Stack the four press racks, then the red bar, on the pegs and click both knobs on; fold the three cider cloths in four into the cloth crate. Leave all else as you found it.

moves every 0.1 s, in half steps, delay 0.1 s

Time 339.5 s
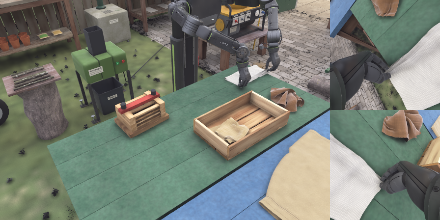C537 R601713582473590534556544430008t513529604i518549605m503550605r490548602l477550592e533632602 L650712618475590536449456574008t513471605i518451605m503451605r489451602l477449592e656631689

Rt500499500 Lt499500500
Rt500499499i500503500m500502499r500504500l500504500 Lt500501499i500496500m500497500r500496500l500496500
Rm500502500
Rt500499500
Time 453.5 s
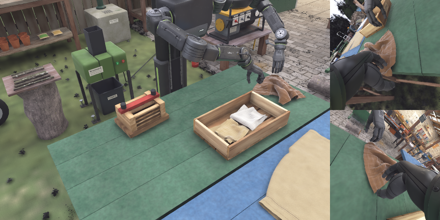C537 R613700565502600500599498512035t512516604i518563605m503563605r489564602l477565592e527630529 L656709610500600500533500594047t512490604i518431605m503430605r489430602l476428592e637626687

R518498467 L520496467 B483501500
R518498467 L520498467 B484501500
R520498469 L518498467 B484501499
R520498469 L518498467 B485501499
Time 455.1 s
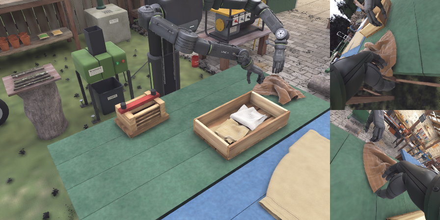C537 R614700565502600500599498512035t512516604i518563605m503563605r489564602l477565592e521631548 L656709609500600500533500594047t512490604i518431605m503430605r489430602l476428592e632632687

R500498496 L498498496
R496498494 B499501500
R494498496 L496498496 B499502500
R492498496 L494498496 B499503500
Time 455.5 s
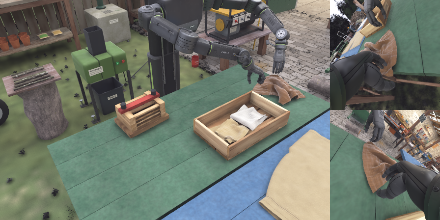C537 R614701564502600500599498512035t512516604i518563605m503563605r489564602l477565592e521631549 L656709609500600500533500594047t512490604i518431605m503430605r489430602l476428592e632632687

R492498496 L492498494 B499504500
R490498492 L490498490 B498505500
R488498489 L488498489 B498506500
R487498487 L489496487 B498506500
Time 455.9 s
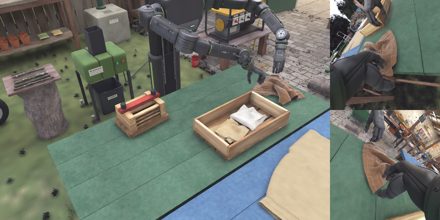C537 R614700565502600500599498512035t512516604i518563605m503563605r489564602l477565592e521631550 L657709609500600500533500594047t512490604i518431605m503430605r489430602l476428592e633632687

R487498487 L487496485 B498507500
R485498485 L487498483 B497508500
R485498483 L485498481 B497508500
R483498481 L485498481 B497509501
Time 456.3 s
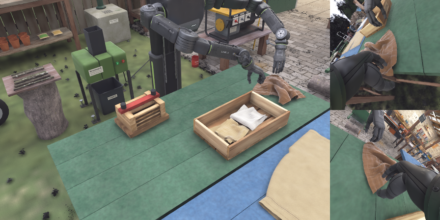C537 R614700565502600500599498512035t512516604i518563605m503563605r489564602l477565592e521631551 L657709609500600500533500594047t512490604i518431605m503430605r489430602l476428592e635632689

R481498479 L481498479 B497510501
R481500477e488496491 L481498477 B496511500
R481500477 L481498477 B496511500
R479498477 L479498475 B496512500
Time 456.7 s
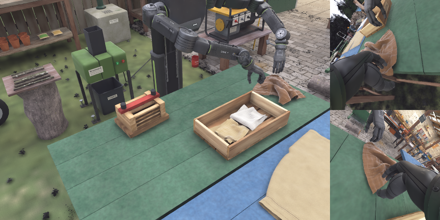C537 R614701565502600500599498512035t512516604i518563605m503563605r489564602l477565592e521630553 L657709609500600500533500594047t512490604i518431605m503430605r489430602l476428592e639632691

R477498475 L477498475 B496512500
R477498473 L477498473 B496513500
R477498473 L477498471 B495513500
R475498471 L477498471 B495514500
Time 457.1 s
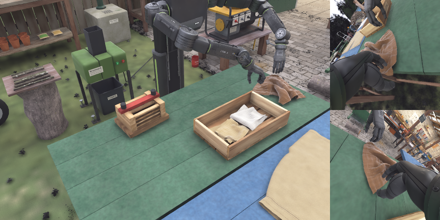C537 R614700565502600500599498512035t512516604i518563605m503563605r489564602l477565592e521630555 L657709609500600500533500594047t512490604i518431605m503430605r489430602l476428592e642633693

R475498471 L475498469 B495514500
R473498469 L475496469 B495515501
R473498469 L474498467 B495515501
R474498467 L474498467e501498472 B495515500
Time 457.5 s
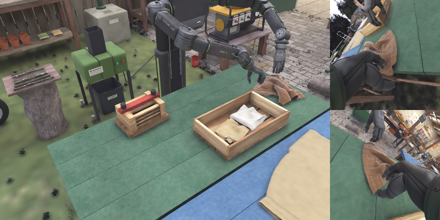C537 R615700565502600500599498512035t512516604i518563605m503563605r489564602l477565592e521631559 L657709609500600500533500595047t512490604i518431605m503430605r489430602l476428592e646633695

R474498467 L474498467e501498470 B495516500
R472500467 L472498465e502498466 B494516500
R472500467 L474498467 B494516500
R472498467 L472498465 B494516500
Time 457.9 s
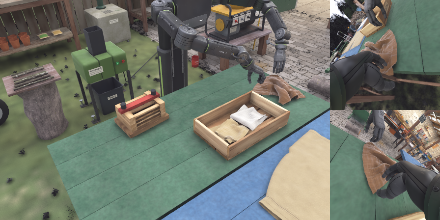C537 R614701565502600500599498512035t512516604i518563605m503563605r489564602l477565592e520632563 L657709609500600500533500595047t512490604i518431605m503430605r489430602l476428592e651633696

R472498465 L472496465 B495517501
R472498465 L472498465 B495517501
R472500465e480502493 L474498465 B494517500
R472498465500502500500 L472498465 B494516500
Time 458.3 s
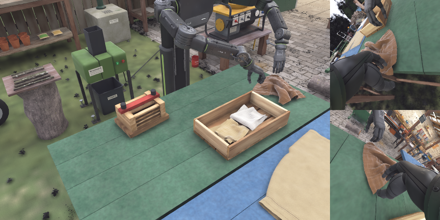C537 R615701565502600500599498512035t512516604i518563605m503563605r489564602l477565592e521632567 L657709609500600500532500595047t512490604i518431605m503430605r489430602l476428592e655633697

R472496467 L472496465 B494516500
R472498467 L470498465 B495516500
R472500465 L472498463 B495517500
R472500465 L474498465 B495517501
